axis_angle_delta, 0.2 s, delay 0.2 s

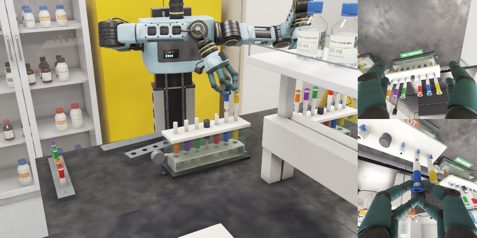R 538 89 263, 42 38 -82, -65 76 2, 9, tips 19 -12 130, 19 12 130, -19 5 128, -19 -5 128. L 340 462 292, 26 0 -97, 0 100 0, 112, tips 19 66 131, 19 -66 131, -19 -66 131, -19 66 131. Base. Camera 1608 -273 615, -91 16 -38, 18 98 -3

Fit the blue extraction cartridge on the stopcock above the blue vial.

right position: -0.1 0.0 -2.0; gripper: 0.0; thumb: 0.0 2.6 -1.5; index: 0.0 -3.8 -2.8; middle: 0.0 -3.0 -2.3; ring: 0.0 3.1 -2.4
left position: 0.0 0.0 0.0
base: 0.0 0.0 0.0
